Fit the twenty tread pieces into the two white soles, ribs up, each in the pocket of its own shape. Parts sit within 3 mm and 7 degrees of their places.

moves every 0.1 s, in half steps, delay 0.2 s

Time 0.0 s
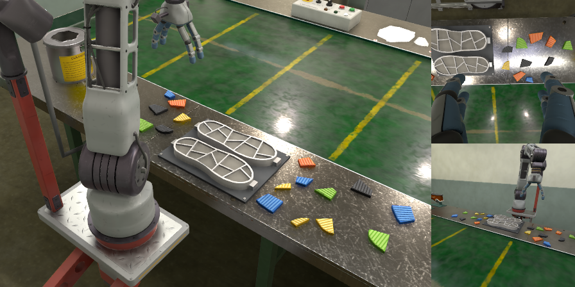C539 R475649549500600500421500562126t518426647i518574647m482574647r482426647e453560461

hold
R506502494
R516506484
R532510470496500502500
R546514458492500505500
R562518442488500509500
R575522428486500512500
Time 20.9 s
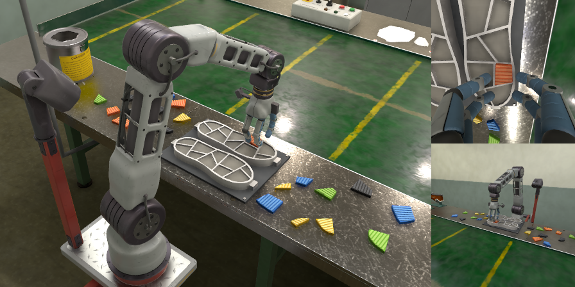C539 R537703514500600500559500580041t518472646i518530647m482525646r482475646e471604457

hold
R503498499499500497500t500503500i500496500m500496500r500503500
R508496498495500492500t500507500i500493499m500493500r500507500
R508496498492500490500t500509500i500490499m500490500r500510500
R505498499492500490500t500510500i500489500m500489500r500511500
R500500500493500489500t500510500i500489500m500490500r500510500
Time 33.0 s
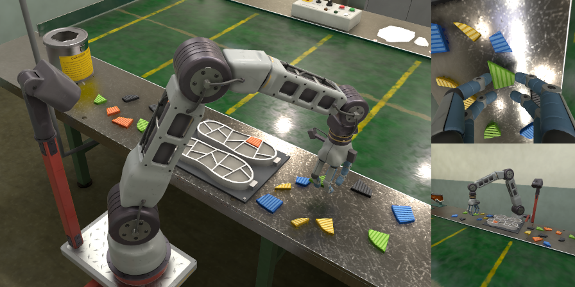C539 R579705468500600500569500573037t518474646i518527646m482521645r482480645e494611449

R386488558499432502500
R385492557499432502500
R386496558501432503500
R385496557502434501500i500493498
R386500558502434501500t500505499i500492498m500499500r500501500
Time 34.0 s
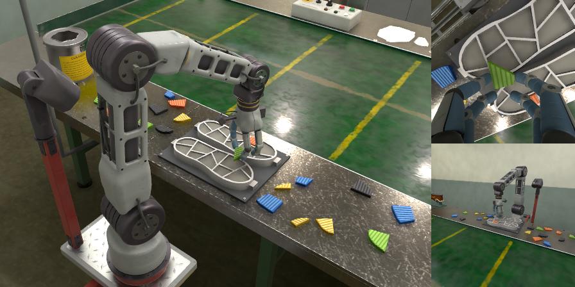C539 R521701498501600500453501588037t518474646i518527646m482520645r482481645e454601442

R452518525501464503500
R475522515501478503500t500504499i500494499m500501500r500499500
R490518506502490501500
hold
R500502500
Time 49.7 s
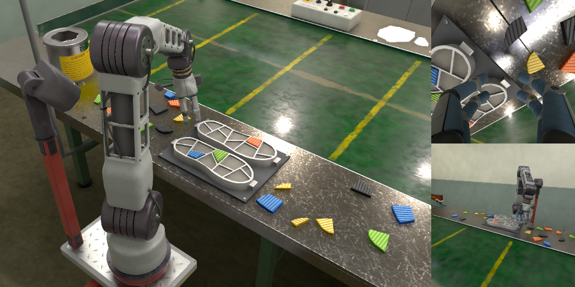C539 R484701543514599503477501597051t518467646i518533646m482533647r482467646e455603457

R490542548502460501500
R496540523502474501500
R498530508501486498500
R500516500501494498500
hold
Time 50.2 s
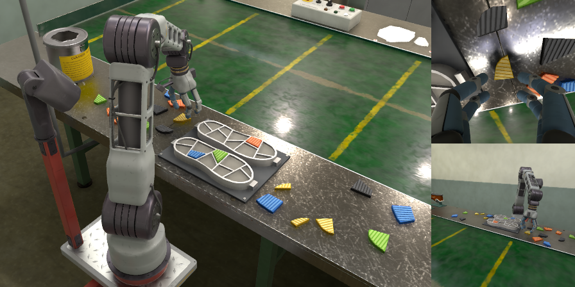C539 R480710560511599508439500579051t518467646i518533646m482533647r482467646e457606472

hold
hold
hold
R498512499500502500500t500503500i500497500m500497500r500503500
R498522499t500507500i500493500m500493500r500507500
R498524499500502500500t500510500i500490500m500490500r500510500
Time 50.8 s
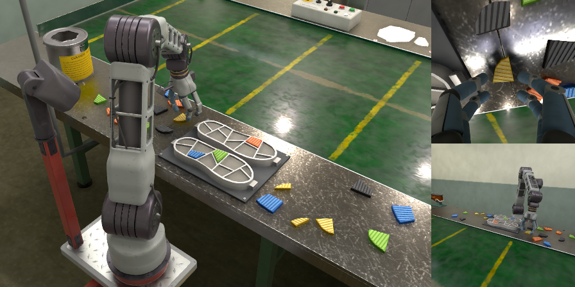C539 R480711560511599509438500578051t518467646i518533646m482533647r482467646e457607473

R498516499t500507500i500493500m500493500r500507500
R500510500t500504499i500494499m500494499r500506499
Rt500505498i500492498m500492498r500508498
Ri500492498
Rt500505499
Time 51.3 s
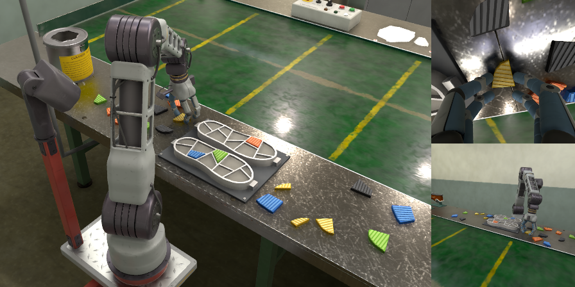C539 R480715560511599509439500579033t518476646i518525646m482523646r482477646e457607474

hold
R501496498
R500482500500502500500i500493499
R499462495500510500500t500503500i500494500m500501501r500499501
R499442486500522500500i500495500r500498501
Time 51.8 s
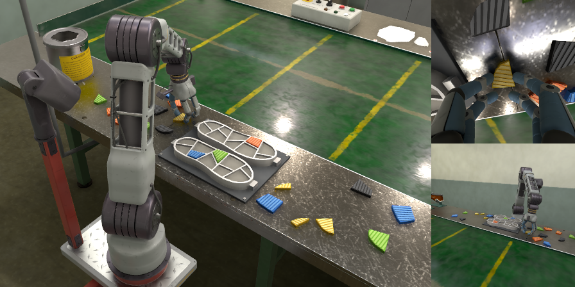C539 R480714560511599508439500579031t518477646i518524646m482517645r482483644e457607474

R503436460500534500500i500495499
R506444427500548500500
R507460397500558500500
R508476384500560500500
R510488378498560499500
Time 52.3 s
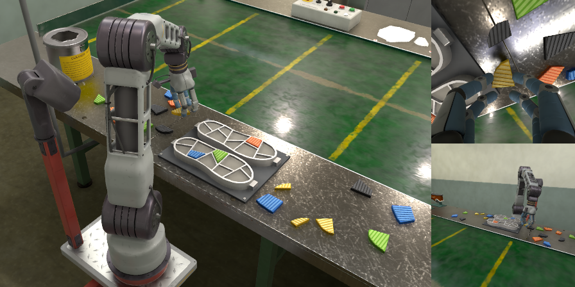C539 R480701550513599506463499593031t518477647i518524647m482518646r482481645e455604463

R510496378498562499500
R506500383498562499500
R508506393499562502500
R506512411499556502500
R504518430497546501500t500504499i500494499r500501500
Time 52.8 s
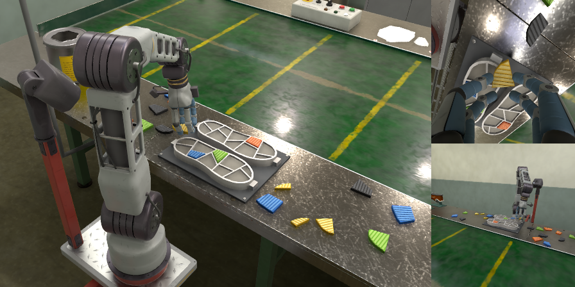C539 R483700517514599498522499598031t518477647i518524647m482518646r482481645e449601435

R501522454498534499500i500495499r500499500
R502526478498520499500
R502520492500510500500
R501510498
R500502500500500500500
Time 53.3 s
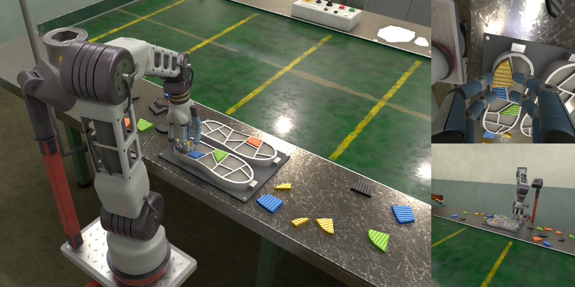C539 R483705506512599494546500589031t518477647i518524647m482518646r482480645e447602429

hold
hold
hold
R500504500t500502499i500498499
R500508500t500501500i500499500
Rt500499500i500501500m500501500r500499500
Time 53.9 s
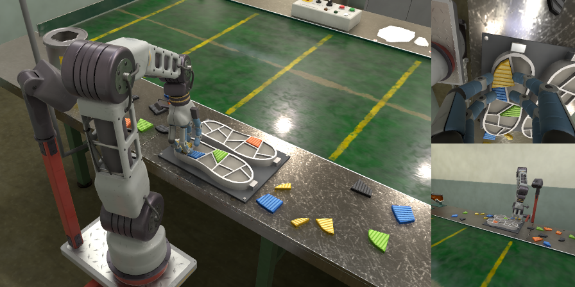C539 R483705506512599494547500588031t518477647i518524647m482518646r482480645e447602430

hold
Rt500499500i500501500m500502500r500498500
R499498502t500498500i500501500m500502500r500498500
R499486502t500495500i500505500m500506500r500495500
R500476500t500496500i500504500m500508501r500494501
R500478500i500502500
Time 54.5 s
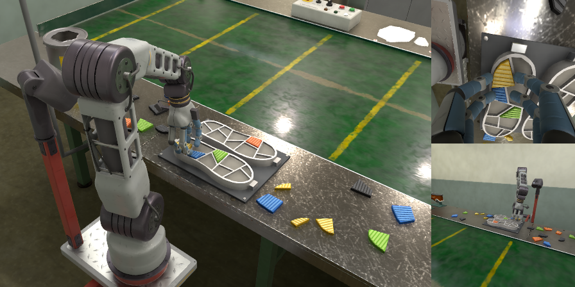C539 R483706506512599494547500588035t518475647i518526647m482520646r482478645e448602431

Rr500496501
R500500500m500502500
hold
Rm500501500
R502500501t500504500i500496500m500496500r500504500
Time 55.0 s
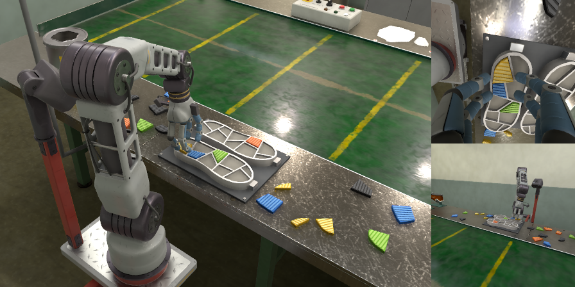C539 R483703506512599494547500588042t518471647i518529647m482528647r482472647e447602429

R503500502t500508500i500492500m500493500r500507500
R506500501t500510500i500490500m500490500r500510500
Rt500511500i500489500m500489500r500511500
Rt500508500i500489500m500489500r500511500
Rt500509497i500487496m500488496r500512496
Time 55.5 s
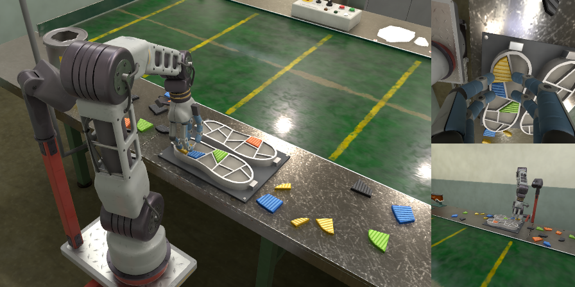C539 R484703506512599494547500588021t518482647i518519647m482519647r482481647e447602430

Rt500502500i500498500m500499500r500501500
Rt500502501i500499501m500500501r500501501
R500502500t500507497i500489495m500490496r500510496
Rt500520490i500471484m500472485r500528485
R500508500t500499500i500501500m500501500r500499500
